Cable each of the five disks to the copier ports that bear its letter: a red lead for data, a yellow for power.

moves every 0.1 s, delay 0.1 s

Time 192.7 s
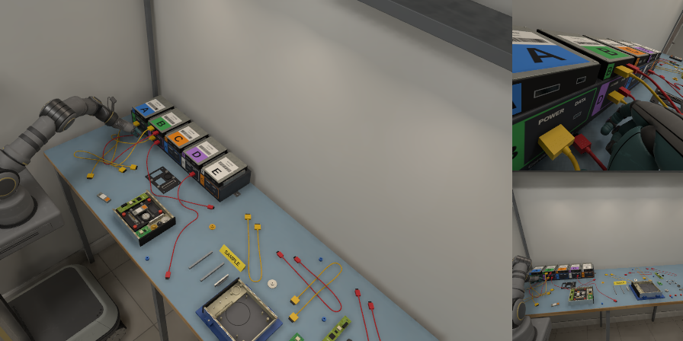C546 R399795582528588539586495449028t515511591i513567592m505537562e362717508

R493481489t500510500i501492500
R492484487t501506500i501495500
R492487486t500500501i500499500
R493489488t499496500i500496499m500500499
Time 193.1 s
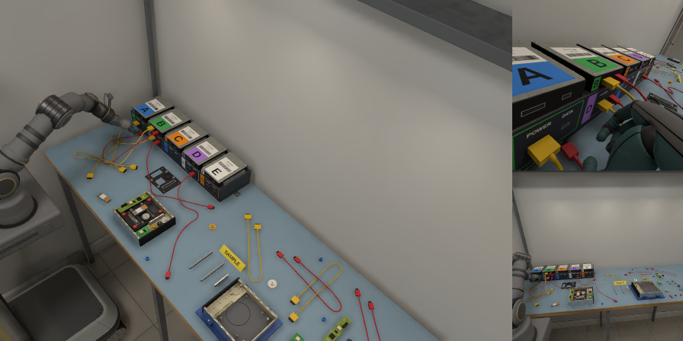C546 R397789579528588539586495449011t514523591i514557592m505537562e361711505

R495492491t499497500i500498500m499500500
R497495494t500502499i500499500
R498498497500500500500i500498499m500500499
Rt501502500i500499500m501500500
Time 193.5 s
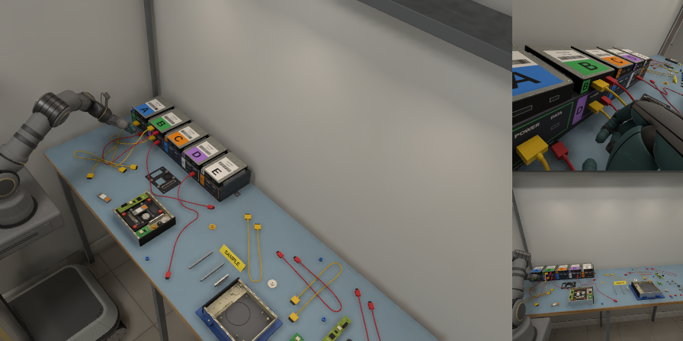C546 R396787576528588539586495449012t514521590i514555591m505536562e361708502

R500499499t500501500i500498500
Rt501504499i501496499m500500499
Rt500501500i500499500m500500501
Ri499502500
R502501501i499503501
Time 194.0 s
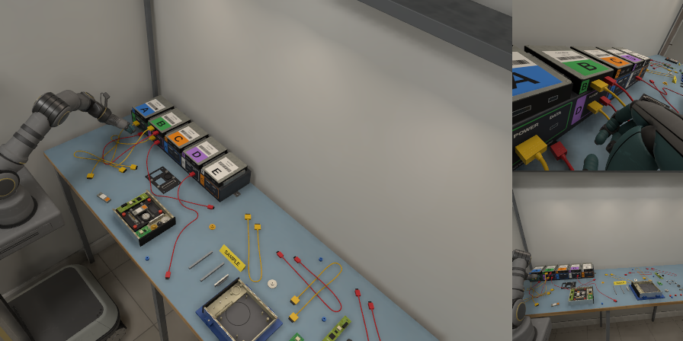C546 R395787576528588539586495449007t514525590i515552591m506536561e361707502

R503503502500501500500
R506506506500503500500
R510510510500504500500
R514514513500506500500
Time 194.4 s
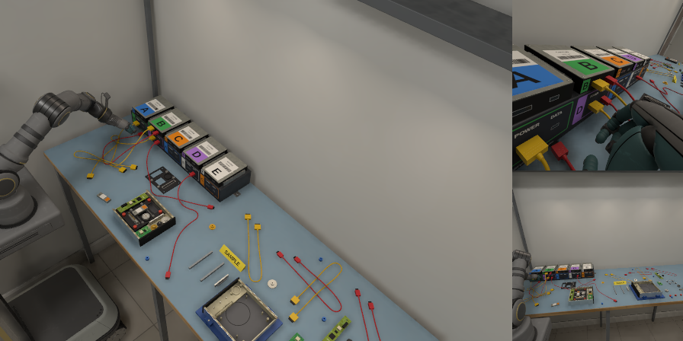C546 R396788577528588539586495448009t514524590i514555592m506536563e361708503

R517517516500507500500
R517518516500507500500
R516519515501507500500
R513518512501505500500
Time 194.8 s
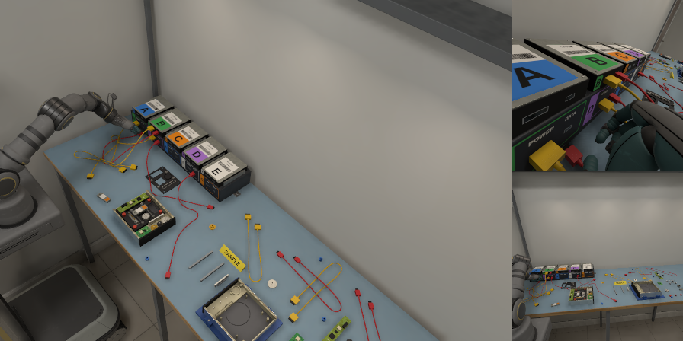C546 R400792581531588537582495443009t514524590i514555592m506536563e361717508

R510518508t501500500
R507516505500502499500t502500500
R504514503
R502510502t502500500
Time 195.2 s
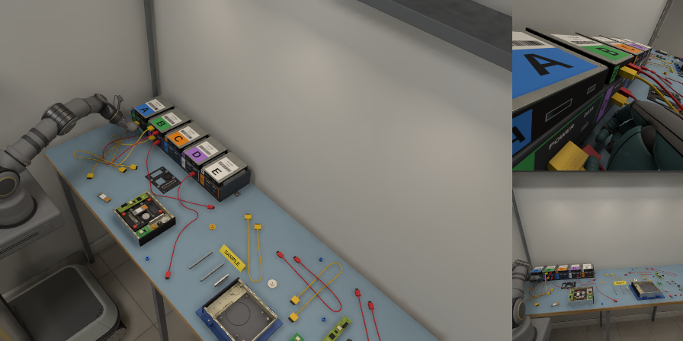C546 R404798584532588536579496439009t513524590i514555592m506536563e360724511

hold
hold
hold
Ri500499500
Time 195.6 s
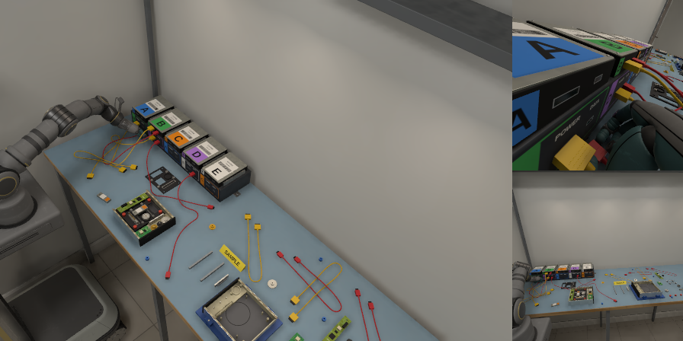C546 R404800584533587536579495439009t515524590i514555592m506536563e360726512

Rt500505500i500495500
Ri501495500
Ri501495500
Rt500500499i500498498m500500499
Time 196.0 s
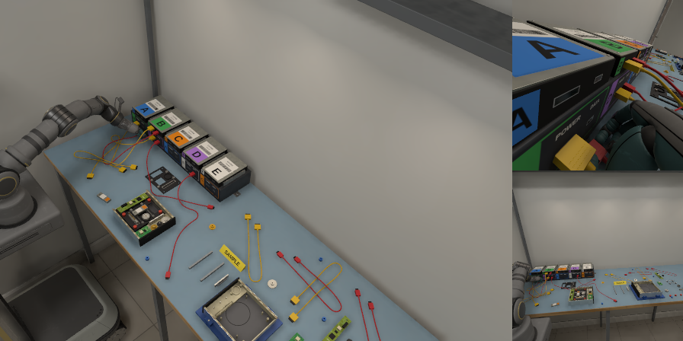C546 R404800584533587536579495439005t515526591i515552592m506536563e360726512

Rt501503498i501495497m500500498
Rt501506497i501493496m500500497
hold
Rm500500497
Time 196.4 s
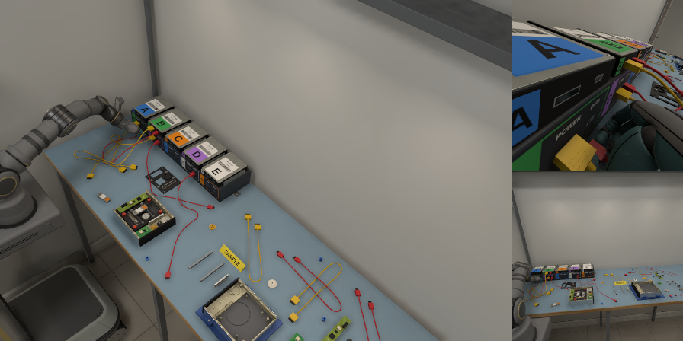C546 R404800584533587536579495439004t514526590i515550591m506536561e360726512

hold
Rm500500497
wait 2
R500498499500501500500t501506498m500500497
R500496498500503500500
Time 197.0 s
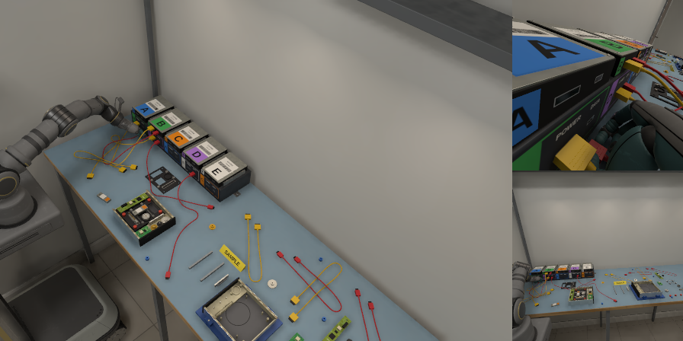C546 R404800584533587536579495439004t514527590i515550591m506536556e360726512

R502493495500507500500
R504492491500513500500
R506493485500520500500m500501499
R507496482500524501500
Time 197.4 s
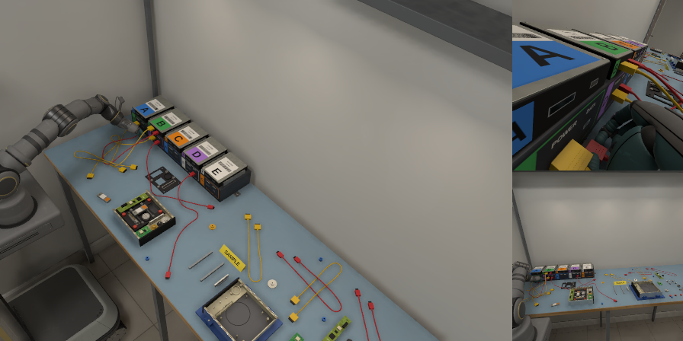C546 R405799583535587534576495435004t514527590i515550591m506537554e360726512

R506501482499523501500t501504498i501496498
R505505485499519500500t501503499i501497499
R503506490t500501499i500499499m500500502
R502505495t500498500i499503500m500499506
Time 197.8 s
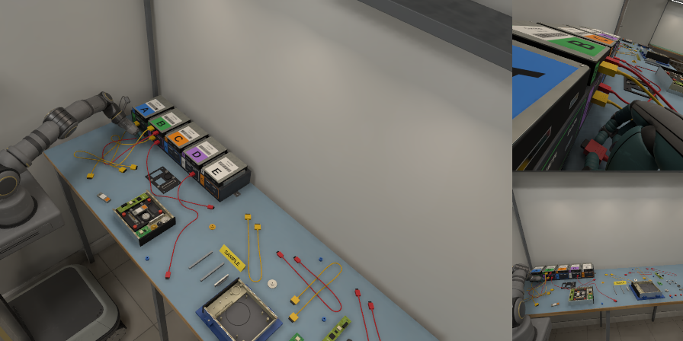C546 R407798578541588525559496419005t514526590i515550591m506538553e358731514

Rt500496500i499506500m500499507
hold
Rm499500504
R501499499
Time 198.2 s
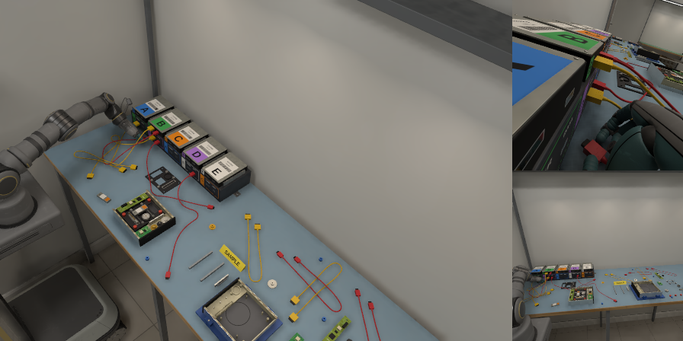C546 R407800577543587523555495416010t514523590i514556591m506536560e357734515

R500494499
R499488498t500502500i500498500m500500501
R495481497i500498499m501500500
R490477494i500498500
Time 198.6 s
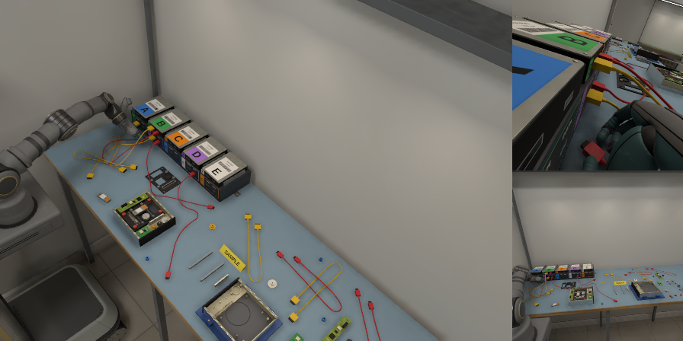C546 R407799577543587522555495416011t514523590i514556592m505536562e358733515

R483477491i500498500
R478478489i500500501
R476481489t500501500i500498500m499500500
R478483489t500500501i500501500
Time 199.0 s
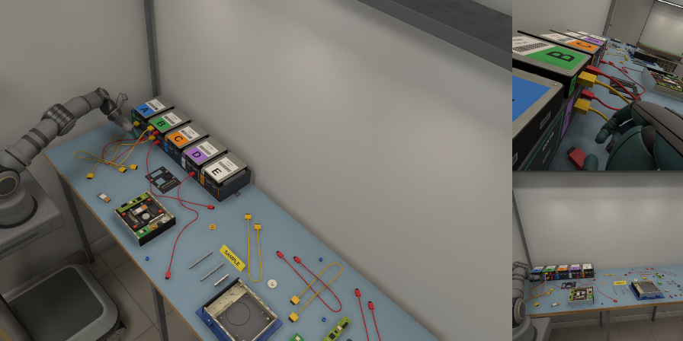C546 R403792575543587523555495416008t514524590i515554592m506536562e358725512

R482487491
R488491493i500501500
R493495496
R497497498
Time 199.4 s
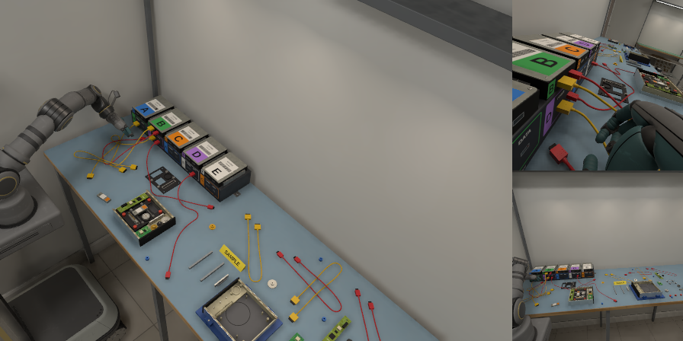C546 R397788572543587523555495416009t514524591i515555592m505536562e358719510

hold
hold
hold
R504504501
R507510503501501500500
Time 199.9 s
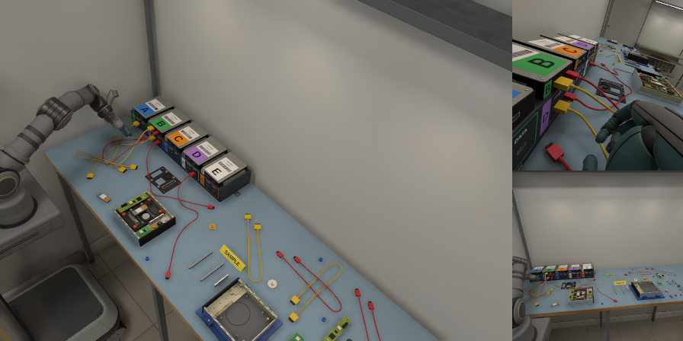C546 R396787572543587523555495416009t514524591i515555592m505536562e358718510

R514520507
R518528510500501500500
R517531510500501500500
R513529507
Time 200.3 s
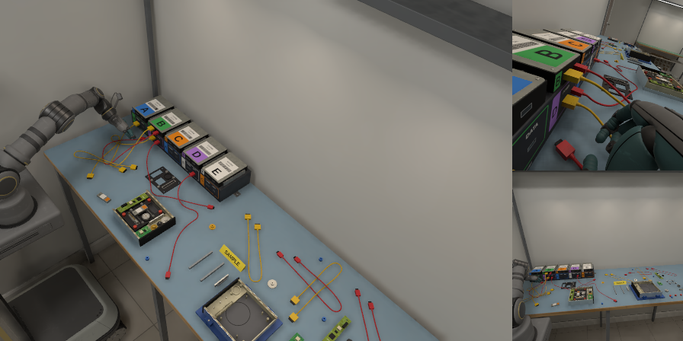C546 R400794575543587522554495416009t514524591i515555592m505536562e358726513

R508522504
R504514502
R502508500
hold
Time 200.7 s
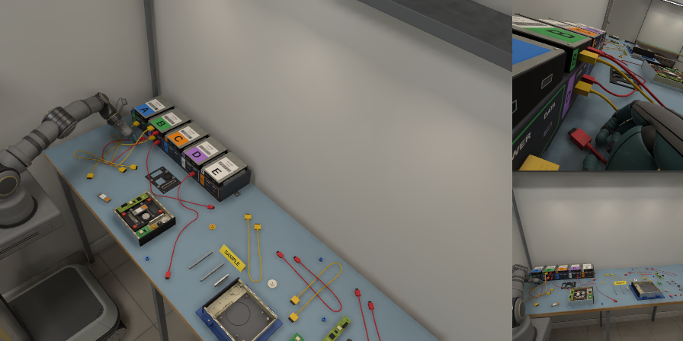C546 R402800576543587522553495416008t514525591i515555592m505536562e357731514

R501502499t500499500
hold
Rt499502500i500497500
Rt499504501i500495500
Ri501495500
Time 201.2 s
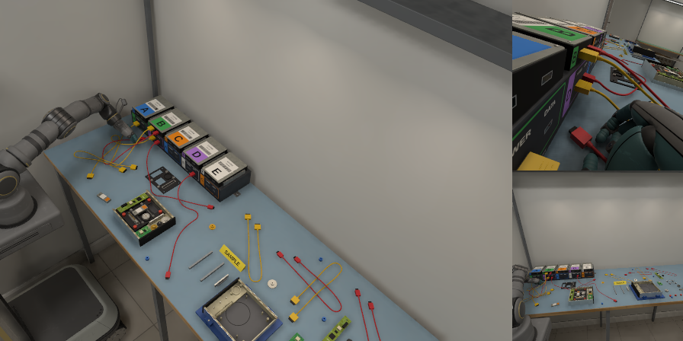C546 R402800576543587523553495416008t515525590i515554592m505536562e357731514

Ri501495500
Ri501495500
Ri500495500
Rt499498500i500495500
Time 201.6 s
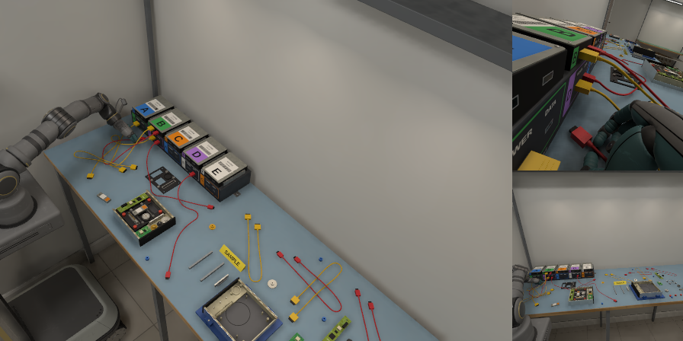C546 R402800576543587523553495416003t515527591i516548592m505536562e357731515

Ri500495499
Ri501495499
Ri501495498
Rt499500500i500498499
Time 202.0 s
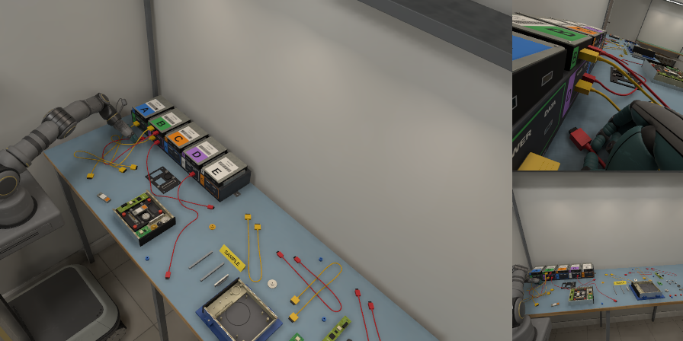C546 R402800576543587523553495416001t515526590i516543592m505536562e357731514

Rt500504499i500498498
Rt500509497i501494496m500500498
Rt501513495i502490494m500500497
Rt501513495i502490494
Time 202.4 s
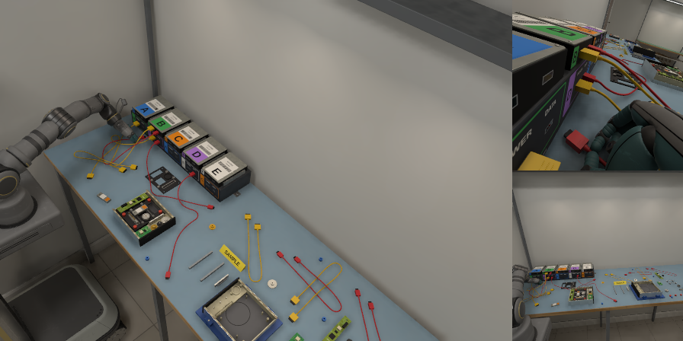C546 R402800576543587523553495416000t515528589i517540590m505536561e357731515

R501498498t501513494i502490493m500500497
R500495497t501514494i502489492
R498488496m500500497
R496482495t501514493
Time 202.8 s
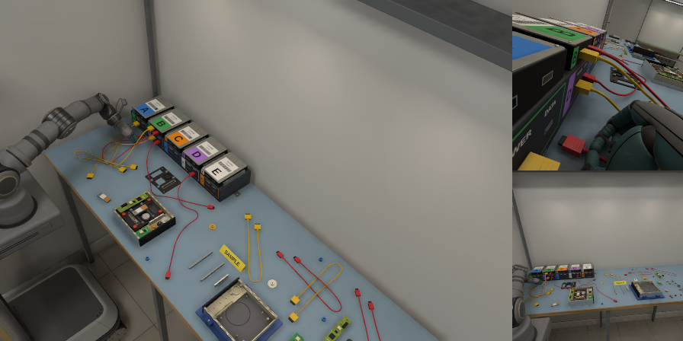C546 R402800576543587522553495416000t515529590i517539591m505536558e357731514

R495480495t501511495i502491493m501500497
R496483496t500507497i501494496
R497489497m500500498
Rm500501498
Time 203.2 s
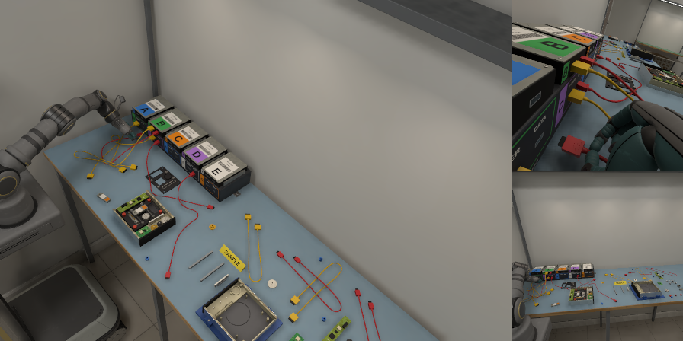C546 R401795575544587522553495416000t515529591i517540591m506536555e358726513

hold
Rm500501499
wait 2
R501498500500497500500
R501498501500492500500
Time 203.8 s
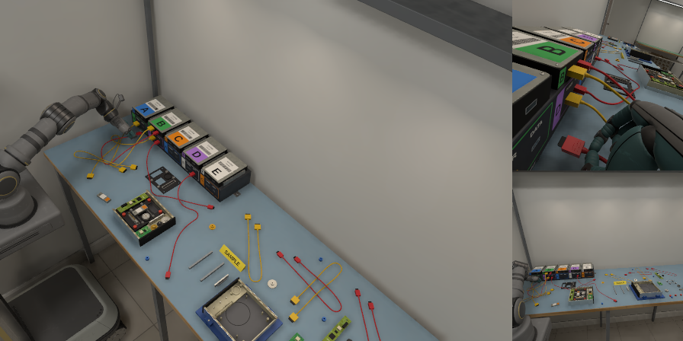C546 R400793574543587522553495416000t515529591i517540591m506538553e358725513

R502496502500483500500
R503495503500476500500
R504494504501471500500
R505494504501471500500
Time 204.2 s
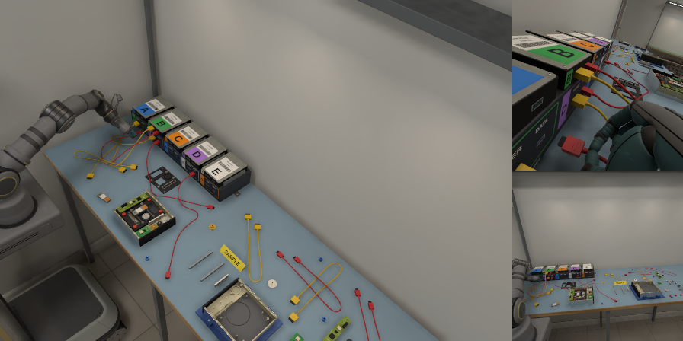C546 R400793575540587528564495423000t515529591i517540591m506538553e360720510

R505495504501476500500
R505497504500483500500t500508496i501493495
Ri501494495
hold
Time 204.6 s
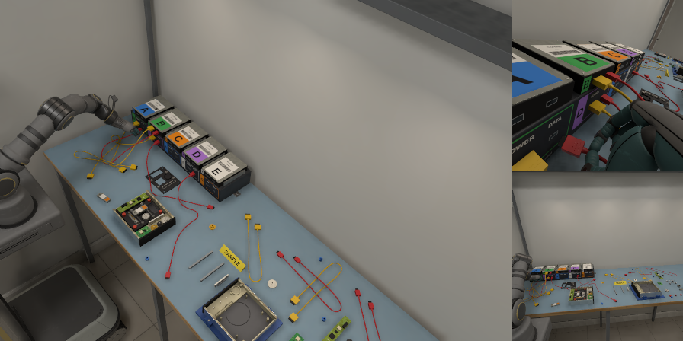C546 R401791577532587538582495443000t515529591i517540591m506538553e362713505

hold
hold
R501500500t500507497
R502500501i501494496
Rt500506497
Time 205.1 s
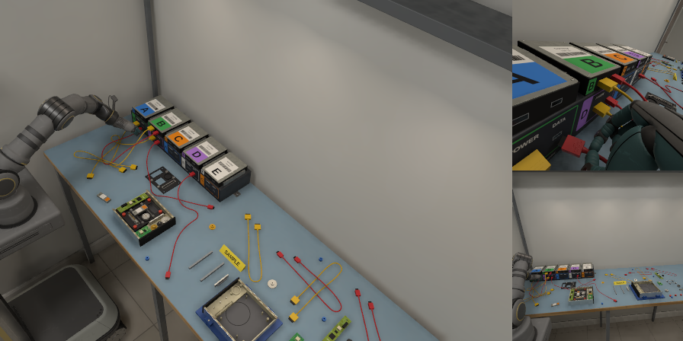C546 R402791577530587539584495446000t515529591i517540591m506538553e363712504

R503501502i501495496
R504500502501500501500t500506498m500500501
R505500503502500502500
R504499502502501503500i501495497
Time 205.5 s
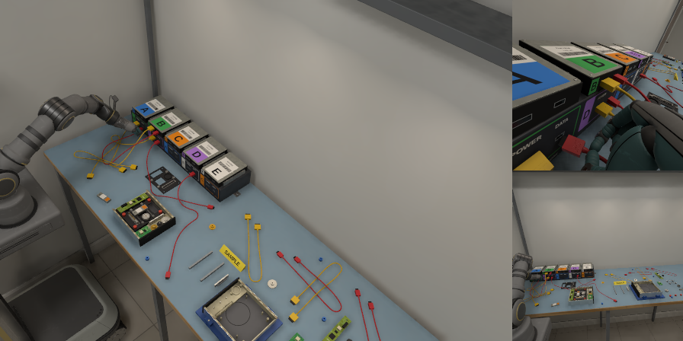C546 R403792578530587539584495446000t515529591i516540591m506537553e363713505

R503498502502502504500m500500501
R501498502502507504500i501494496
R501499502502513504500t500506497
R499499502503519503500t501507496i501493495m500500499
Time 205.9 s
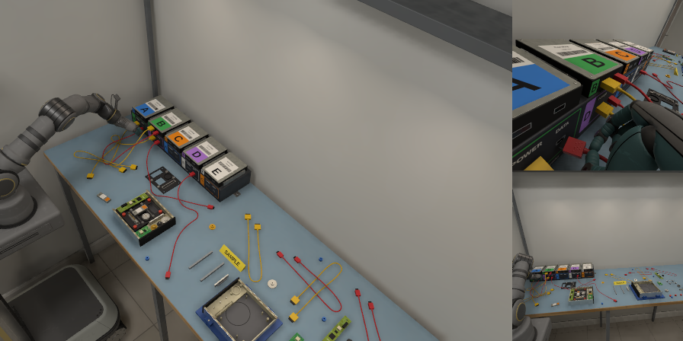C546 R403791578528587540582500443000t515529591i517540591m506537554e363714504

R498500503502522503500t501508496i501492495
R497500504502524502500i501492494
R496500505501523501500t501509496i502491494
R497501506501517500500
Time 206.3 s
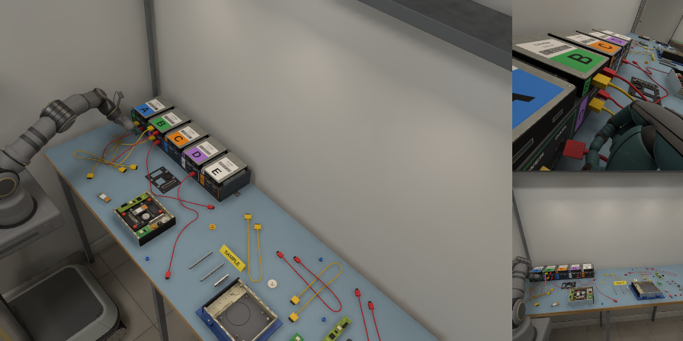C546 R402791579534587535568503426000t515529591i517540591m506537553e362718508

R499501506
R501501505501504499500
R503500504501501499500
hold
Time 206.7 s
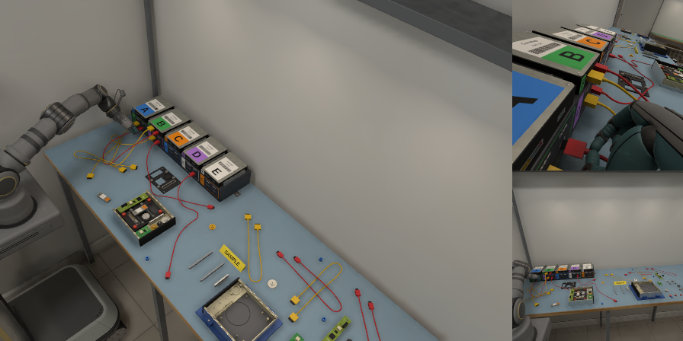C546 R401791580538587532559504419000t514530591i516540591m506537553e359724512

hold
hold
R502500500
R500500498
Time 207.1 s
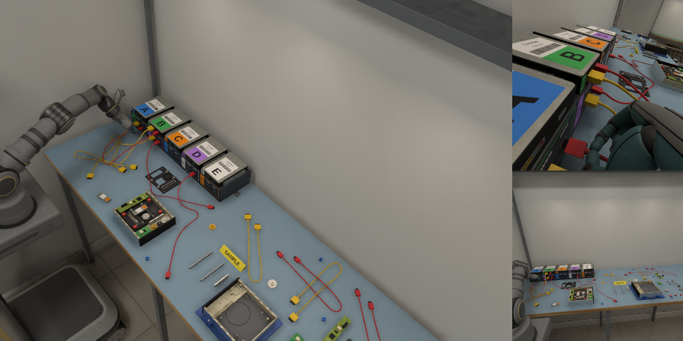C546 R401791581538587532559504419000t514530591i516540591m506537553e358724512

R499500496500500500500
R498501495
R498500496
Rt501508496i502492495
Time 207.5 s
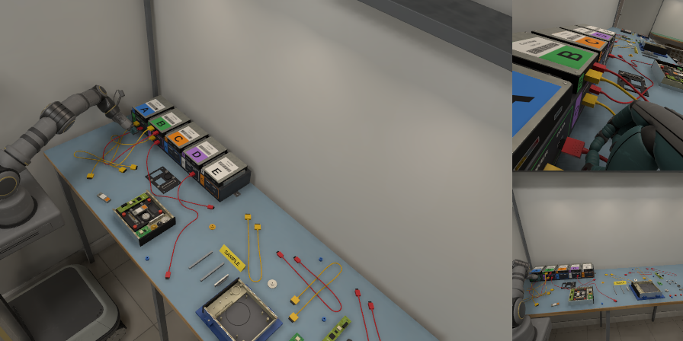C546 R401791580538587532559504419000t514529591i516540592m506537553e359723512

R499499498t500506497i501494496
Rt501505498i501495497
Rm500500501
hold
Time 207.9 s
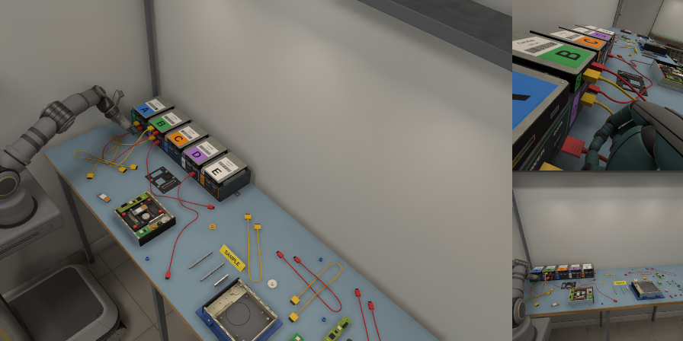C546 R400791579538587532559504419000t515529591i517540592m506537553e359722511

hold
R501500499501497502500m500500501
R502500498503493504500
R505499496507485508500
R507499493509478512500
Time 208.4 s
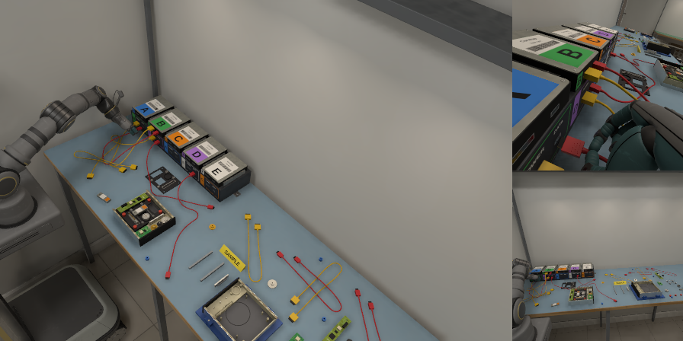C546 R400792579535587534562506422000t515529591i517540592m506537554e360721511

R506499492510477513500i501495496
R505499493508479512500t501506497i501494496
R503499495506486508500t501507496i502493495m500500499
Rt500505497i501495496
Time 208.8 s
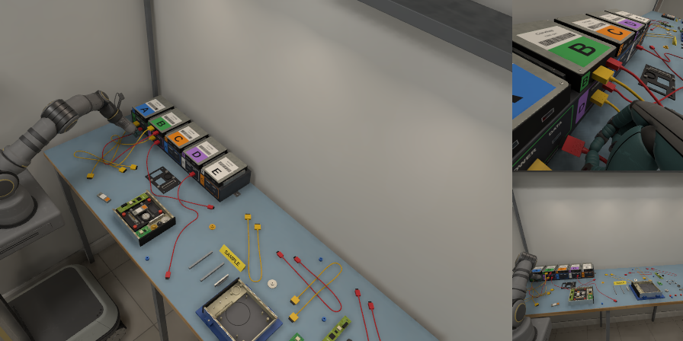C546 R401791578516586548576521438000t514529591i516540592m506537554e367712501

R501499499
hold
Rt500505498m500500501
hold
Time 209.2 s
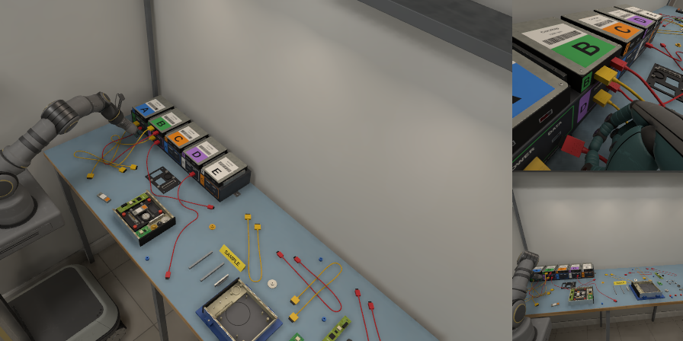C546 R401791578511585551578524442000t515529591i517540591m506537554e368710498

hold
R500500499501499503500
R501501499503499506500
R501502499506498513500
R502502498509498518500
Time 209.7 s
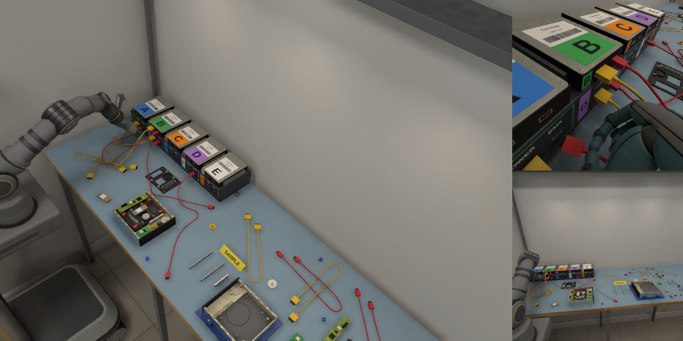C546 R401791578508585552578527443000t515529591i517540591m506537555e369710497

R502503499512497523500
R502503499513497524500
R502502500512498521500
R502501500510499516500
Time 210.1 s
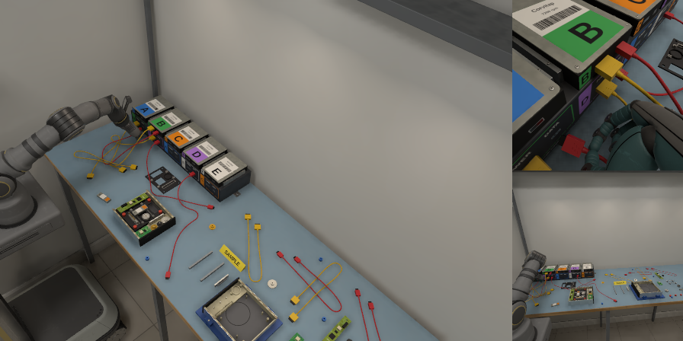C546 R401793578488578561571550450000t515529591i517540591m506537555e375711491

hold
hold
hold
hold
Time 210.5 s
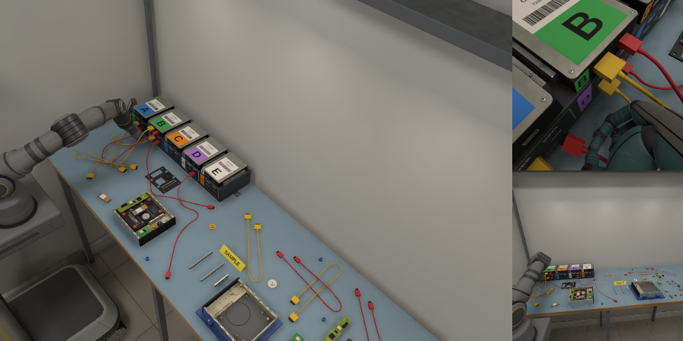C546 R401793578480572566565560454000t515529591i517540591m506537555e379713486

hold
R501500500502499503500
R501500500504498508500
R501501500509496515500
R501501499512495522500
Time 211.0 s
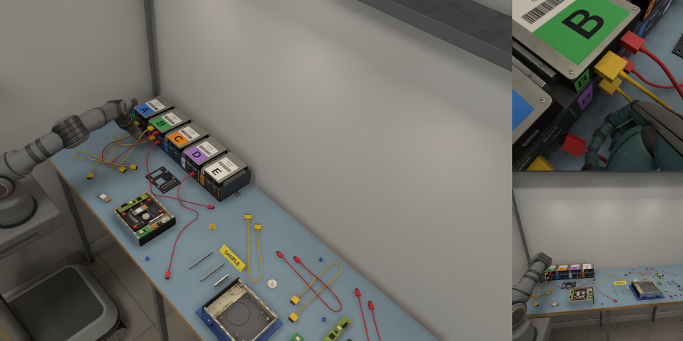C546 R401793578476570567563564456000t515529591i517540591m506537555e380714486

R501501500514495523500
R501501500513496521500
R502500500509498514500
hold
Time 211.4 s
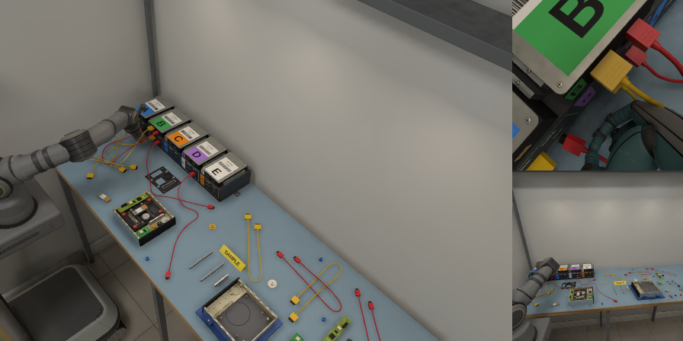C546 R400793579459554574548581468000t515529591i517540591m506537555e386721479

hold
hold
hold
R500499499498500499500
R500498499495500496500
